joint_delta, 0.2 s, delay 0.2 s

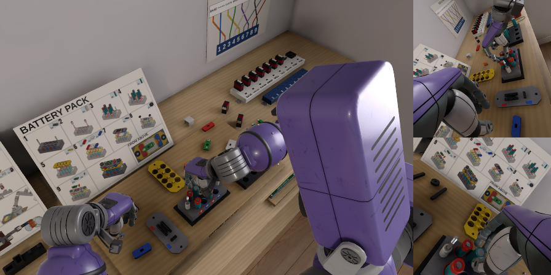R joints 104 33 -82 120 43 -92 83, 496 -36 91, 1 1 -100, 100 0 1, 18, tips 15 30 124, 24 63 126, 6 63 125, -10 43 56. L joints 80 52 -26 108 89 -91 -20, 487 207 184, 0 0 -100, -46 89 0, 19, tips 15 -30 124, 24 -63 125, 6 -64 125, -10 -40 66. Torso joints 410. Base. Camera 108 333 889, 47 -49 -73, -70 -71 3

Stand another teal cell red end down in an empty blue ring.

R525507511509531489497506t500497500i500504500m500505500r500497509 L500500500500500500500501t500500500i500500500r500500500
